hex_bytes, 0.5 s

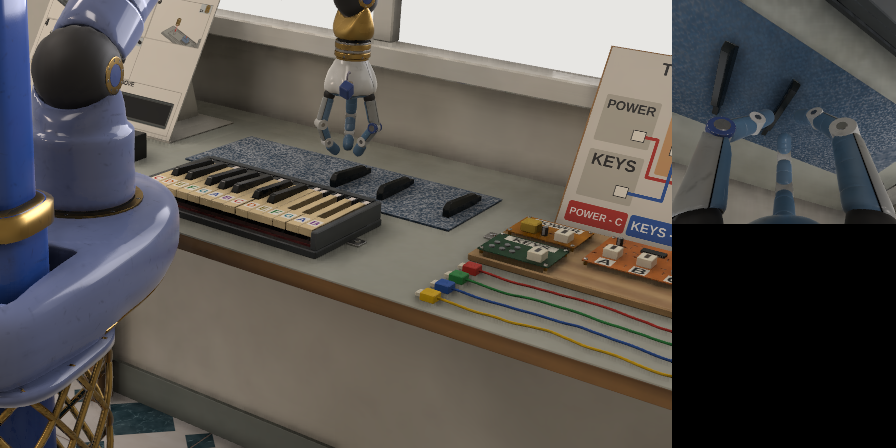R 48 543 1813, 0 100 -2, -81 1 58, 27, tips 0 -22 146, 19 11 147, -18 11 147. Base. Camera 611, 2 35 94, 100 -5 0

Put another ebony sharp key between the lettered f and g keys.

7C08118C97FD7F07FCCF7800800800800800800800800800800800800
